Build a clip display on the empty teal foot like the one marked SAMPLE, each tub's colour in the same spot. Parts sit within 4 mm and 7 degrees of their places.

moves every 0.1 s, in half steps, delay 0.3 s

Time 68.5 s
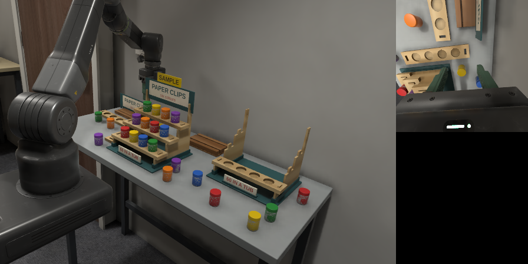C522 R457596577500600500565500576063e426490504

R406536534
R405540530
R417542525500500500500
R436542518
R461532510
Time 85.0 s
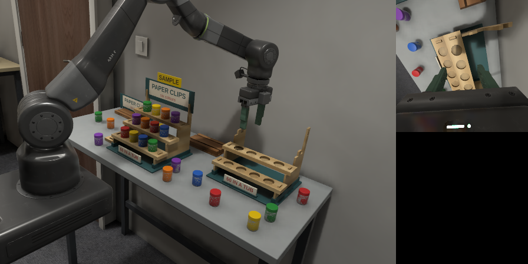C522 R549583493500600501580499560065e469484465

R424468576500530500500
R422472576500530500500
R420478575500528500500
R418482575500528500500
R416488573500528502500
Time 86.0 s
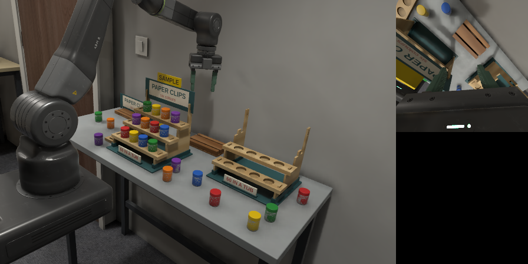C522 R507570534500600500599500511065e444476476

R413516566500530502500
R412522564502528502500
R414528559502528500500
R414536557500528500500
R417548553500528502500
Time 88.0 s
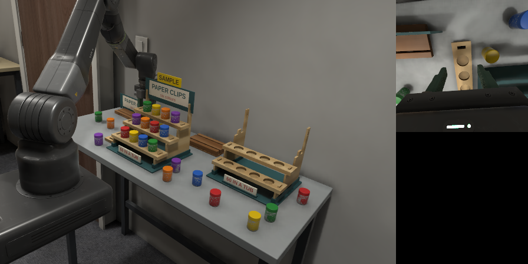C522 R454615572500600500578500437065e426494508

R503498493
hold
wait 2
R500518498
R502540498
R502552498
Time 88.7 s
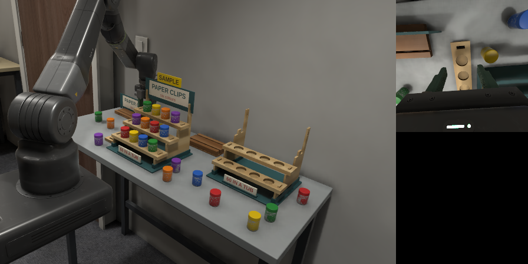C522 R455615571500600500578500437065e426494508

R500550498500500502500
R500548498
R502540498
R500522498
hold
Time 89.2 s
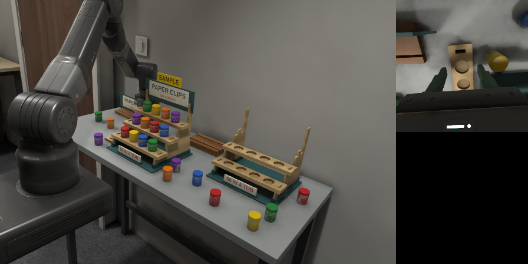C522 R455626572499600500578500437065e427500513

hold
R502498498
R502498498500500500473
hold
hold
hold
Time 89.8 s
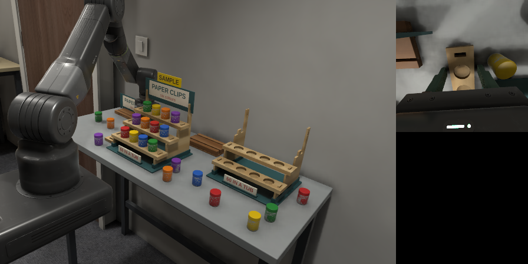C522 R455630572499600500578500437065e428503516

hold
hold
R500492498
R500464498
R499432496
R499404496
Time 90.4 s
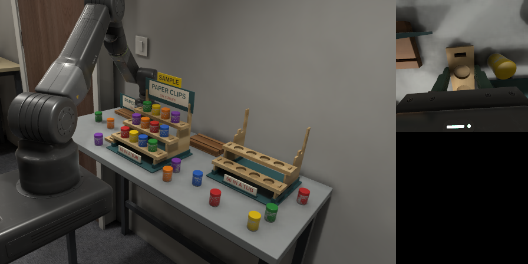C522 R455630572499600500578500437050e428503516

R499392496
R500386498
R502386498
R502386498
R500386498
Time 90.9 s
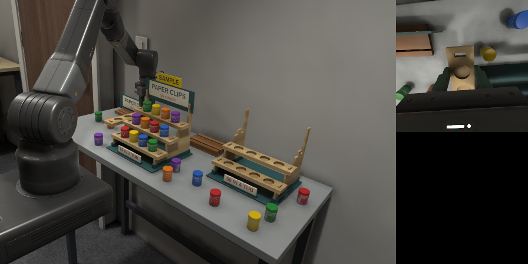C522 R455609571499600500578500437050e426493507

R500388498
R501388496
R507388491500502500500
R515392482500506500500
R535408460500514500500
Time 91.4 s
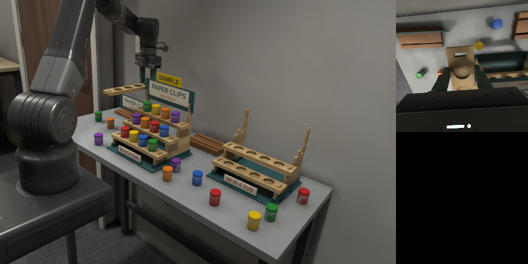C522 R455575571499600500578500437050e423480492

R552426442500522500500
R564444430500526500500
R572460425498528500500
R575474420498530500500
R575482418500530500500
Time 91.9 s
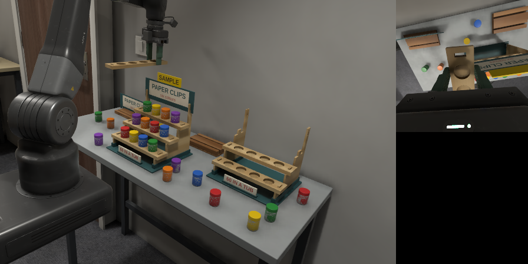C522 R464554562500600500569501428050e425474482

R577488418500530500500
R579494417500532498500
R579500419498532498500
R579502421498530500500
R579508421500530500500
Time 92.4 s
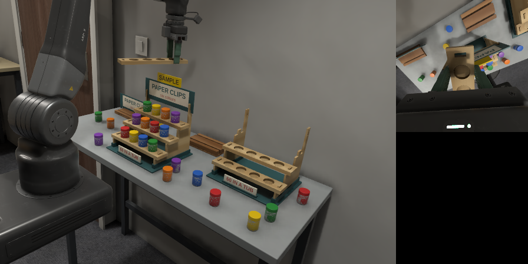C522 R486548539499600500543501410050e431469467

R579510421500532500500
R580512423500532500500
R580514425498530498500
R582518427498530498500
R582520429500530500500
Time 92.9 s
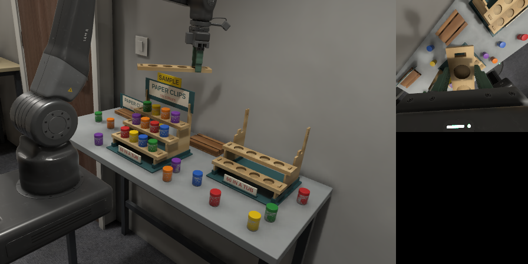C522 R506550520499600500518501402050e437469463

R583522431500530500500
R583524431500530498500
R583528433500530498500
R584530437500528500500
R584532441500528500500
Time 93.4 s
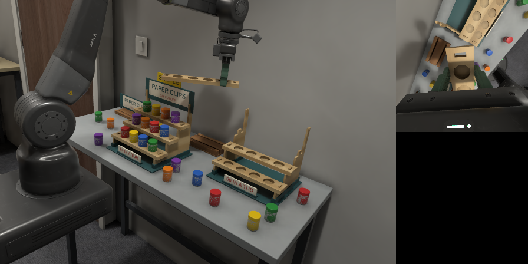C522 R532557499499600500486500401050e451473460

R587536445500530500500
R587540449500530498500
R586546455500528498500
R585550463500526500500
R586556469500526500500
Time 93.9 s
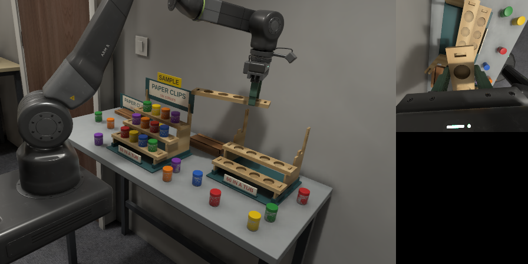C522 R556567483499600500460500409050e470482459

R582566480500524498500
R572572491500520498500
R546570499500514498500
R525562502500508500500
R508534501
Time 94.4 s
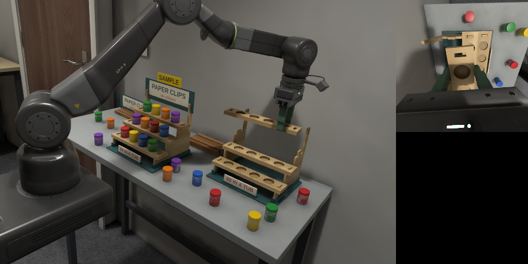C522 R579584476499600500440500420050e491501461

R500510500
hold
hold
hold
hold
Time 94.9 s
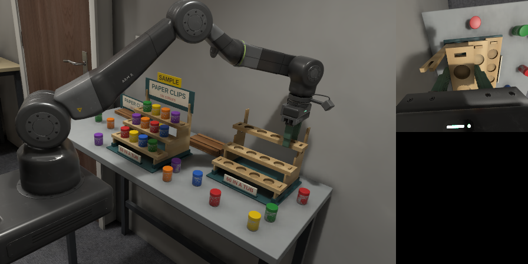C522 R582593476499600500437500422050e495507462

R494498503
hold
R494496503
R496496501
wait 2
R498498500
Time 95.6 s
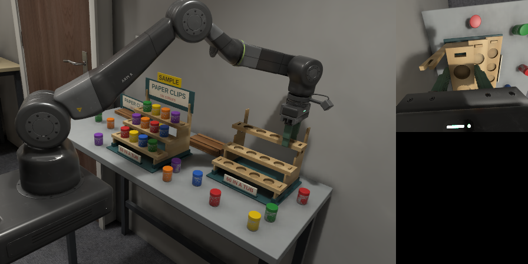C522 R582593477499600500437500422050e495506462

R500500502
R503502504
R503504506
R501506506502500498500
R499508504
R498506500
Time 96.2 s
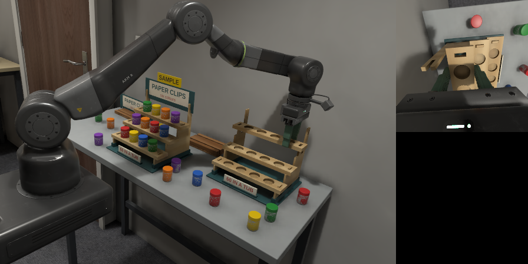C522 R583594477499600500437499422050e495507462

R498508500
R498508500
R496508501
R496506499
R498506498
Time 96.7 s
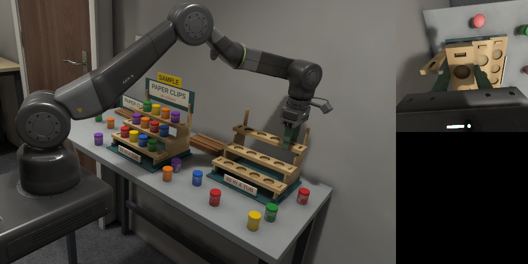C522 R583597478500600501437501422050e496509463

R498508498
R498508500
R496506501
hold
hold
